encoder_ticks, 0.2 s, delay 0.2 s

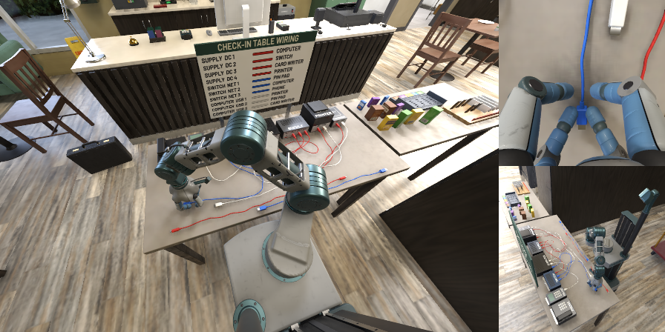R joints 38 -102 39 92 -1 49 -71, 378 294 33, 0 2 -100, -71 70 1, 30, tips 0 -28 157, 28 0 157, 0 21 159, -21 0 159. Torso joints 577. Base. Head -17 54. Camera 10 141 719, 56 -17 -81, -30 -95 0
2480,884,2486,3090,2040,2604,1246,30,0,-28,157,28,0,157,0,21,159,-21,0,159,577,0,0,2048,1852,2662

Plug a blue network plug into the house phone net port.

2437,957,2497,3023,2045,2659,1412,15,0,-29,157,28,0,157,0,8,153,-9,0,154,577,0,0,2048,1853,2662
